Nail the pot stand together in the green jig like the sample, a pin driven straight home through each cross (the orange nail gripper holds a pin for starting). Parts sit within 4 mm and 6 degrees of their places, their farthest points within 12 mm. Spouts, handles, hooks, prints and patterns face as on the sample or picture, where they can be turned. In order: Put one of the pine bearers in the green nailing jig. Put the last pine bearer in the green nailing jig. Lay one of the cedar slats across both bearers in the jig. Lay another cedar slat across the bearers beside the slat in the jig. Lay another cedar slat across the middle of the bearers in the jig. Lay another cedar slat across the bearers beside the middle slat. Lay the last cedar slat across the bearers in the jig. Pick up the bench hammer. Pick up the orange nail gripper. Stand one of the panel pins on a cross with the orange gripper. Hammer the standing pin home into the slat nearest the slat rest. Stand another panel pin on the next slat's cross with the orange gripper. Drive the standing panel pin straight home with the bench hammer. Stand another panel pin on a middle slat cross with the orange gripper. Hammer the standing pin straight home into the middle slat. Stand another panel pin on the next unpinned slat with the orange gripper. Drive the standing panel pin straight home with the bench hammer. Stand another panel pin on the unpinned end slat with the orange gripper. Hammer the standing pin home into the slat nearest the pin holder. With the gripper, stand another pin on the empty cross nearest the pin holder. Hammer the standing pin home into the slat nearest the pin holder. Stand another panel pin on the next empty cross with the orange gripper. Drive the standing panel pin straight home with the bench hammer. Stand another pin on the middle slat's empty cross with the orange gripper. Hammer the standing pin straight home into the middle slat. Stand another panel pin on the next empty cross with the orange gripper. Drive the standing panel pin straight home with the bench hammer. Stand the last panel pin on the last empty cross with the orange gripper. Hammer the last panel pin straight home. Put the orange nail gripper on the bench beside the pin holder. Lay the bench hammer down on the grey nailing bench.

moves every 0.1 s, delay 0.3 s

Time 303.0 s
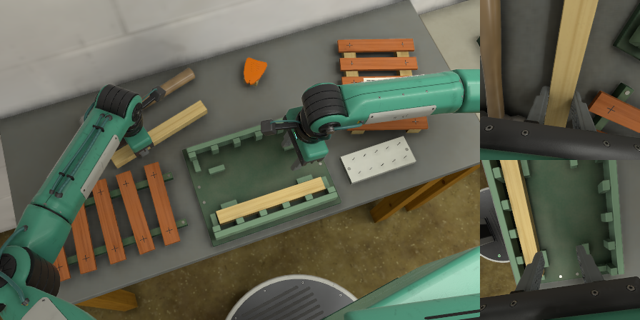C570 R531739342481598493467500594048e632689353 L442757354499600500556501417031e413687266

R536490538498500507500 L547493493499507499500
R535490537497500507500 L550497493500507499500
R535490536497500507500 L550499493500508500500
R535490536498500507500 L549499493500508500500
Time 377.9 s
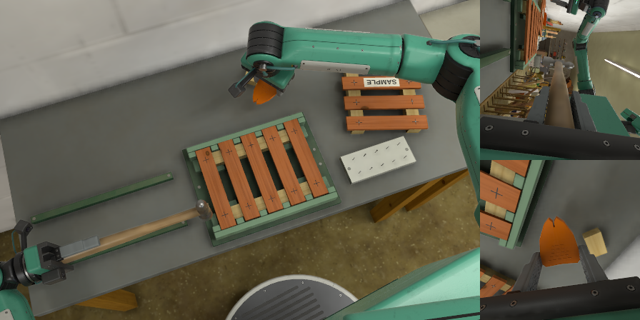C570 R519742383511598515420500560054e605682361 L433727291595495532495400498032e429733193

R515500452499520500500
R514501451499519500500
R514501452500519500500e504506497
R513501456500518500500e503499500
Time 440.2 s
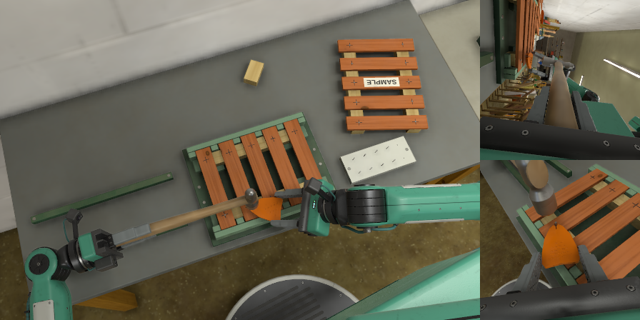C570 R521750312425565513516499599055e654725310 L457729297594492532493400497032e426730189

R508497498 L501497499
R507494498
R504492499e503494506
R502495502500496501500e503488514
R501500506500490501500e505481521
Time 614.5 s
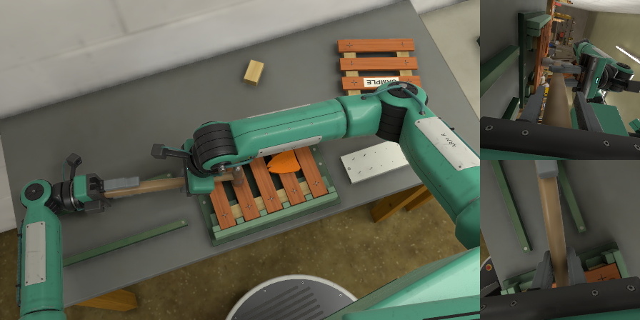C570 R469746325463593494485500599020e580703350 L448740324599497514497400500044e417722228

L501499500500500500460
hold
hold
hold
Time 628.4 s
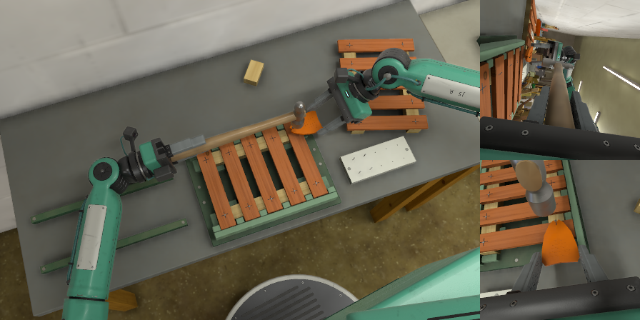C570 R545748365437575478466499594055e662690335 L484727344594491532492400497032e427730232

R500500498 L516449508506500483500e519510513
L517447506506500482500e521511514
R500499499 L505501501500500499500e505502504
L484593493491501527500e482488494
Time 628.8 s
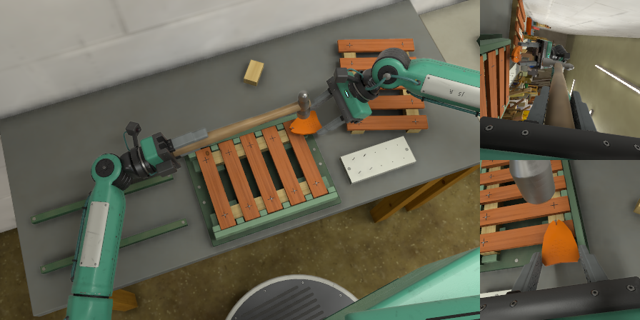C570 R545748365437575478466499594055e662690335 L487718346593482532483402494032e429730234

L481581492492500523500e483490493
L504458500505499485500e513508504
L515427504509500476500e519512508
L495531495498501508500e497498500
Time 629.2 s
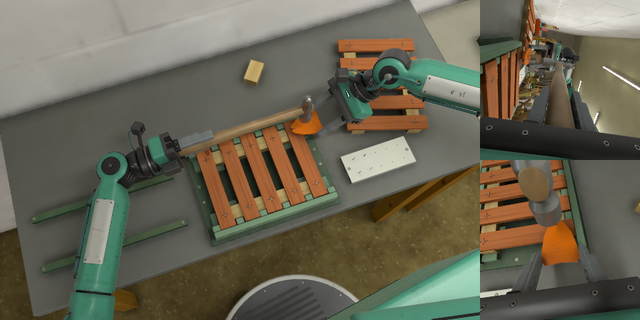C570 R545749365437574478466499594055e662690335 L486734346595499532499400500032e429730235

R501500499 L483577492491500522500e485491493
L493491497501500496500e501500499
L504438501508500479500e514509504
L499476496504500490500e507505500
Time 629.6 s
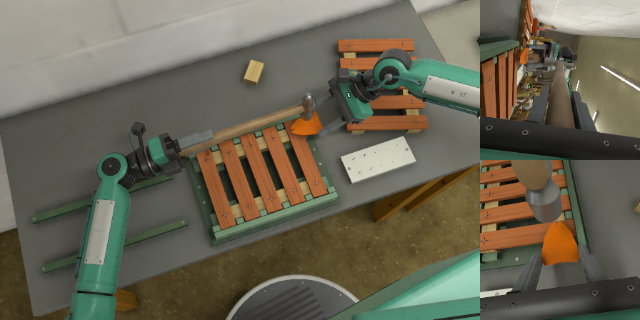C570 R546749365437574479466499594055e662690335 L486733346594497533497400499032e429731235

L491517494498500504500e496498497
L491514496e497498499
Le504503502
Le506504502
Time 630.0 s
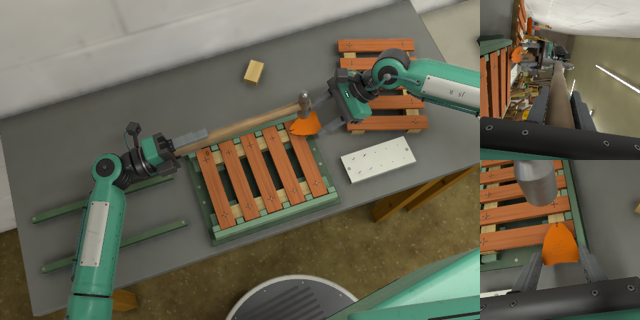C570 R545749365437575478466499594055e661690335 L485724345594488532489401496032e429730234

Le505503502
Le504503502
Le504503502
Le504503502
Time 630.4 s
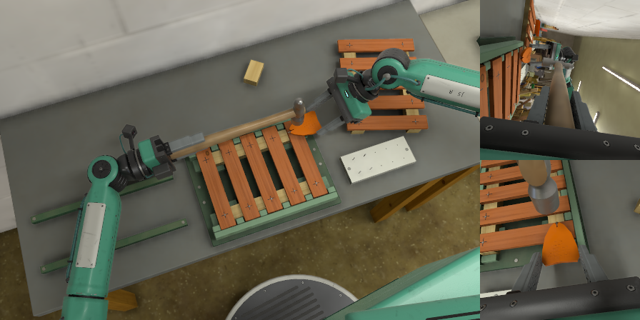C570 R545749365437575478466499594055e662690335 L483726345594491533491400497032e427729233

L501495499e506503503
L507483502503500492500e512507506
L514468504505500485500e519511509
L517457505507500482500e522513511
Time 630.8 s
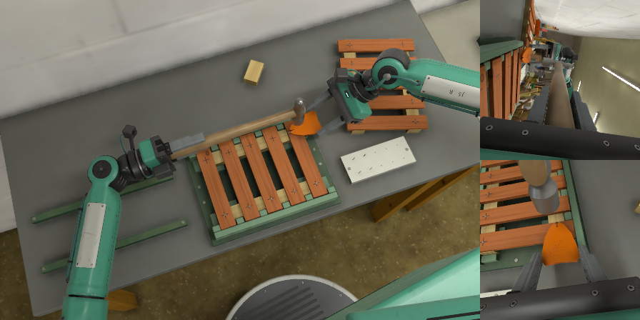C570 R545749365437575478466499594055e662690335 L483726345594491533491400497032e427729233

L512468503505500488500e516508509
L494546497496500513500e493495499
L478608491489500531500e479487493
R498500498 L491527495497500507500e495498498
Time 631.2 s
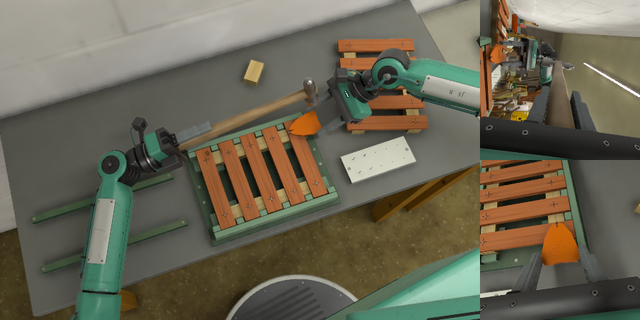C570 R545749365437574478466499594055e662690335 L489713347591473532475404491032e432732236

L513414504510500473500e521512509
L508470500504500491500e507504504
R502500499 L485576492492501520500e489493496
L485548494494500513500e490495496
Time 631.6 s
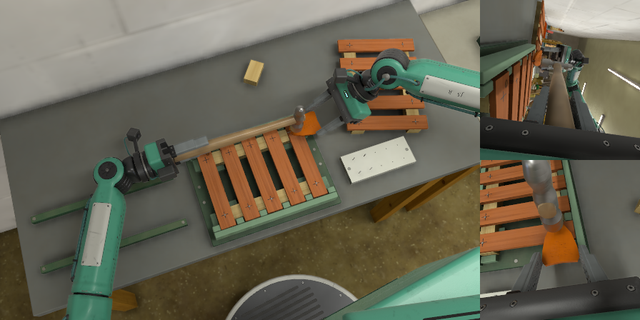C570 R544749365437575478466499594055e662690335 L486727347594489533490401497032e429730234

L500449501506500484500e509505503
L506452499505500486500e507505502
L494500494501501499500e500500499
L490522494498500505500e497498497
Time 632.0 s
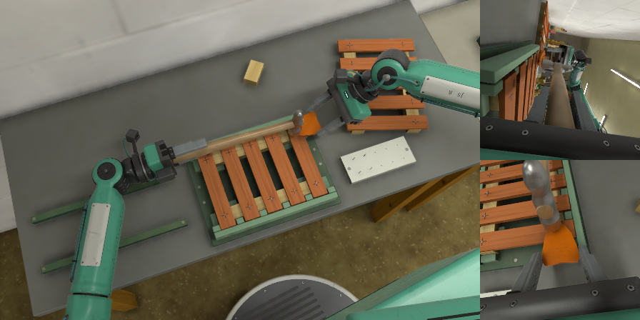C570 R544749365437575478466499594055e661691335 L484732346594494533494400499032e428730234

Le501500500
Le505504501
Le505504502
Le505503502
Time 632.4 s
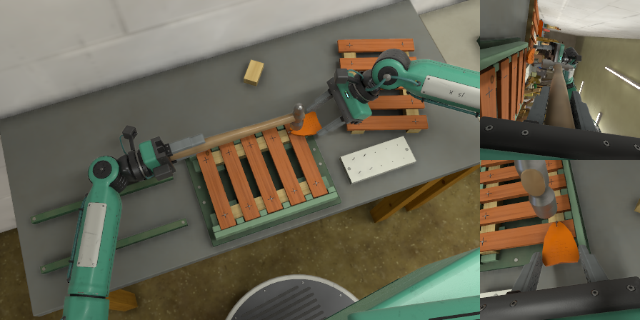C570 R545749365437575478466499594055e662690335 L483729345594493533493400498032e427729234

Le505502502
Le505503502
Le504503502
L504486502502500494500e507504505
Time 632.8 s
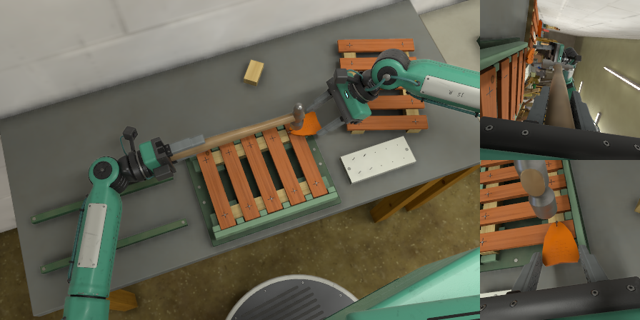C570 R545749365437575478466499594055e661690335 L483729345594492533492400498032e428730233

L511464507504500488500e513506511
L516449509506500483500e519509514
L516447506506500482500e520510513
L504501500500500498500e505502504
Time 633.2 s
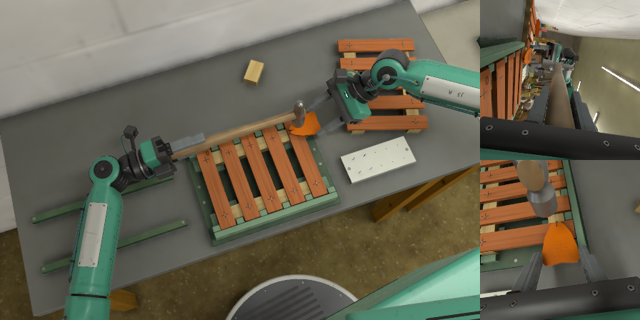C570 R545749365437575478466499594055e661690335 L484726346594488533489401497032e428730234

L483593493491501527500e483489495
L481582492492500523500e484490495
R498500499 L505456501505500484500e512508504
L516428504508500477500e518511507
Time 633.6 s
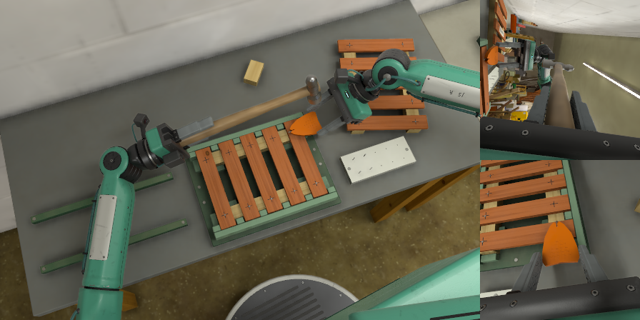C570 R545749365437574478466499594055e661690335 L489720348593482532482402495032e433732237

L495531495498501508500e497497500
R501500499 L482578491492500522500e486492493
L492492497501500497500e501501499
R498499498 L504439501507500481500e512507504
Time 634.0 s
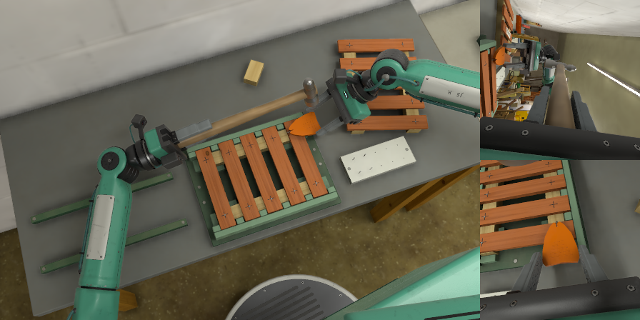C570 R545749365437575479466499594055e661690335 L488719348593481532481402494032e432731238

L498478497503500492500e504503501
R501500499499500500500 L491519494498500504500e496498497
L491516496e498499499
Le504502501
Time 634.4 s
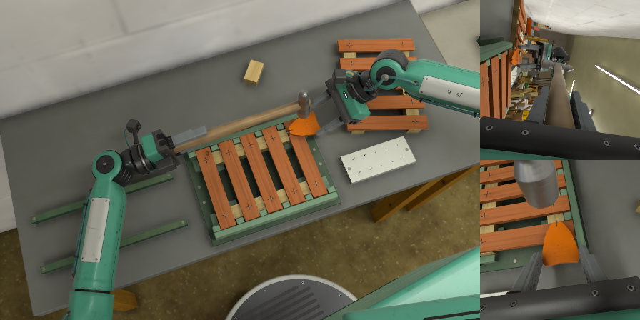C570 R545750365437575478466499594055e661691335 L485722347593484532485401495032e430730236

R500499498 Le506504502
Le504503502
Le504502502
L500497499e504502503
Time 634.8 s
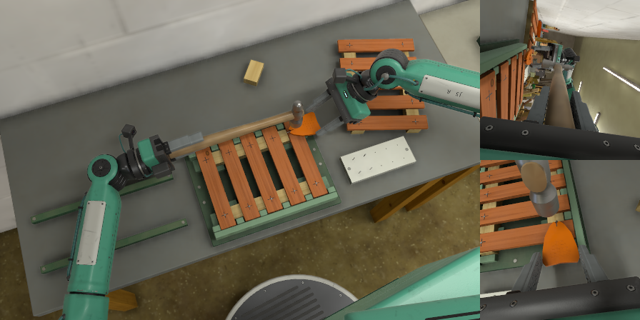C570 R545750365437574478466500594055e661691335 L482729347594491533492400498032e428729235

Le505503503
Le505503502
L500495499e504503502
L499492499501500496500e505503503
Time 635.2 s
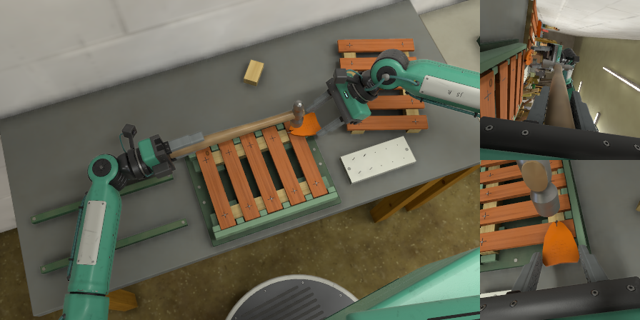C570 R545750365437574478466500594055e661691335 L483728347594491533492400498032e428729235

L498491499502500495500e505503503
Le505502503
L500497499e504502502
Le504502502
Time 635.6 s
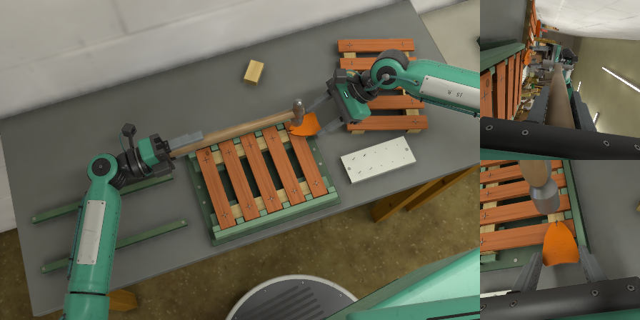C570 R545750365437574478466500594055e661691335 L483727347594490533491400498032e428729235

Le504503502
Le504503502
Le504503502
L505487500502500494500e507504504
L513469502504500489500e514507507
L518454504505500484500e519510510
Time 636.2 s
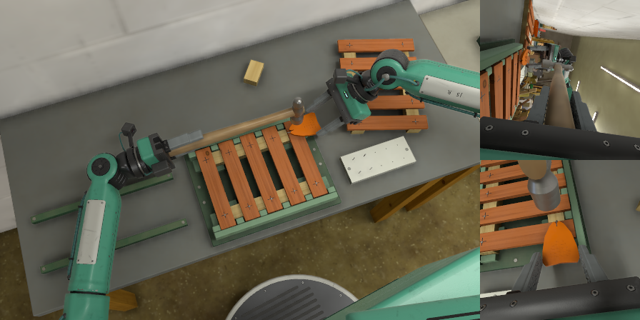C570 R545750365437574478466500594055e661691335 L482727347594489533490401497032e428729235

L519447504506500482500e521511512
L506499500501501498500e506503505
L483591493491501526500e483489495
L476594491490500527500e480488492
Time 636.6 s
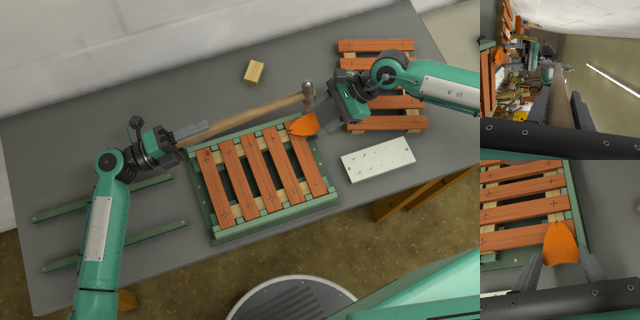C570 R545750365437574478466500594055e661691335 L488713348591475532476403492032e431731237

R498499499 L493492496501500496500e502502499
L507440500507500480500e513509504
L499476497504500491500e505503501
R501500499 L490519494499500504500e496498498
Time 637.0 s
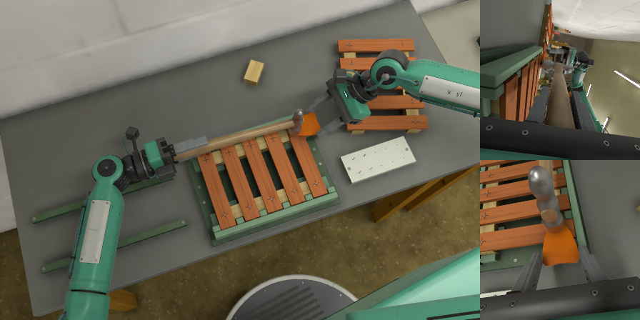C570 R544750365437575478466500594055e661691335 L484731348594494533494400499032e428729236

L490515497499500503500e497498499
L496502498500500498500e503502501
Le505503502
R501499498501500500500 Le505503502
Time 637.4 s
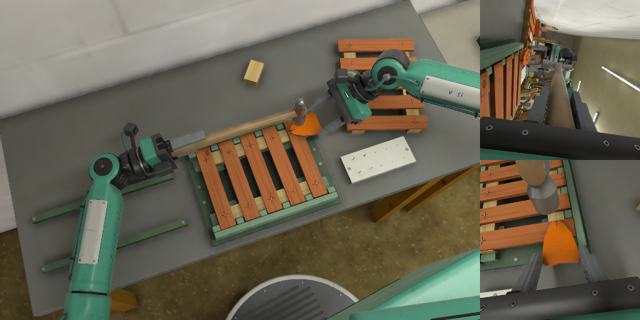C570 R545750365437574478466500594055e661691335 L483728347594492532492400497032e428729235

Le505503502
Le505503502
Le504503502
Le504502502
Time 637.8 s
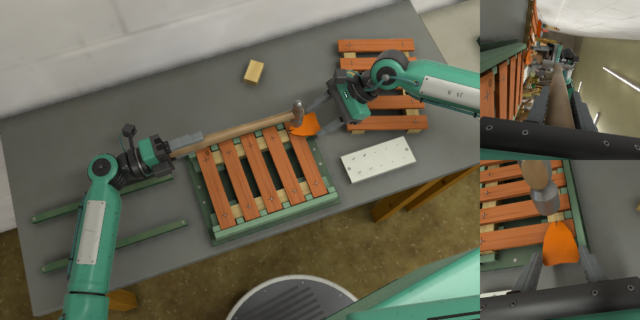C570 R545750365437574478466499594055e661691335 L483728347594492532492400498032e427729235

Le504502502
Le504502502
L500495498e504503502
L500492499502500496500e505503502
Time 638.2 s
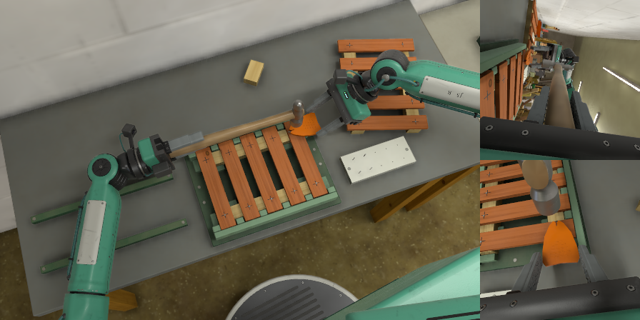C570 R545750365437575478466499594055e661691335 L483728347594491533492400498032e428729235

L500492499502500495500e505503502
L500494498e505503502
Le504503501
Le504503502
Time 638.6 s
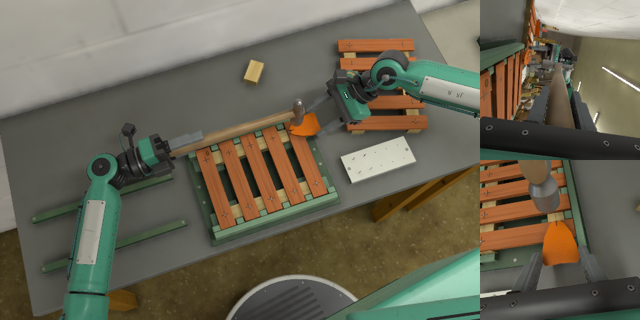C570 R545750365437575478466499594055e661691335 L483727347594490532491400497032e428729235

Le504503502
Le504502502
Le504502502
Le505503502
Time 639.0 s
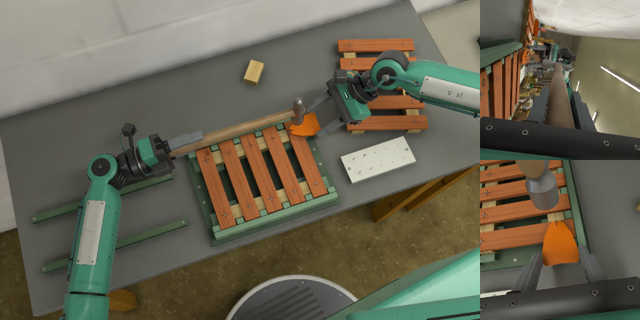C570 R545750365437575478466499594055e661691335 L483726346594490532490401497032e428729235

R500497499 L499492498e503502502
R500495499 L498482497e499499500
R499491497 L490480489e494497492
R497487495 L479487475e489497479
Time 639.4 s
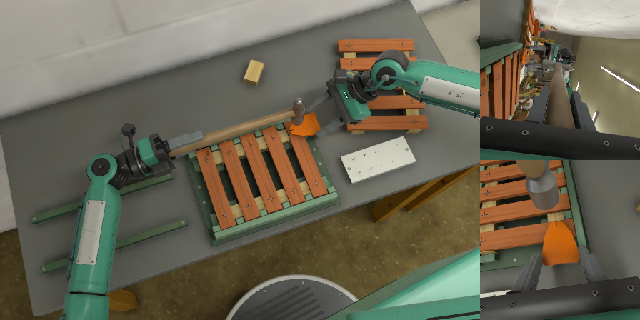C570 R545750365437575478466499594055e661691335 L483726346594490532490401497032e428729235

R492488486 L468497464e487497468
R484494471 L464501460e487497464
R477499461499500501500 L463502460501500498500e488495464
R475501457 L464503459e489494464
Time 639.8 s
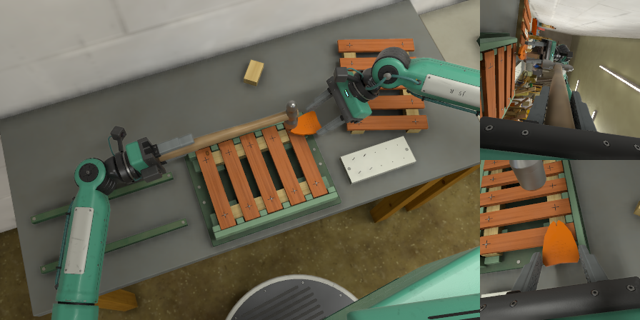C570 R544746364437575478466499594055e662690335 L477721340594489532490401497032e424727230

R478502461 L464503459e490492464
R484506469500500501500 L463504459e491490465
R491508481 L463503459e492489467
R496510491 L464503459500499498500e492488467
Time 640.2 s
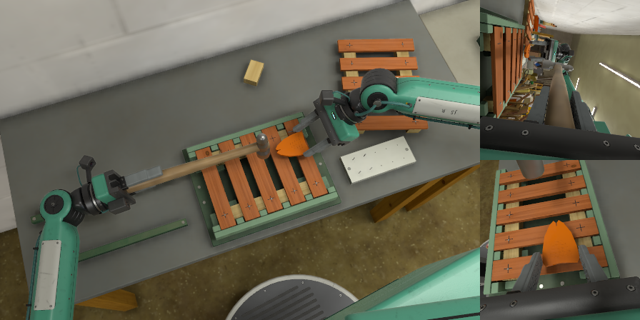C570 R535746348437574478466500594055e660692336 L461723323594490532490401497032e417724214

R499508497500500500510 L465503460e493488470
R501504500 L466503462501500499500e496489474
L470503466e502497479
L477502474e506502485
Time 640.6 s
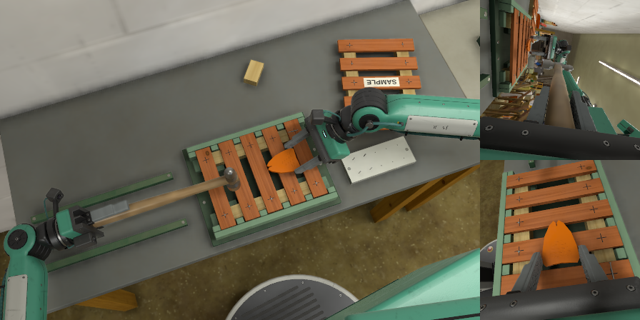C570 R531750341436574478466499594055e657696336 L445725306594490532490400498032e412718199

R504494501 L486500483e505503491
R510485503 Le503503497
R514479504
R514478503
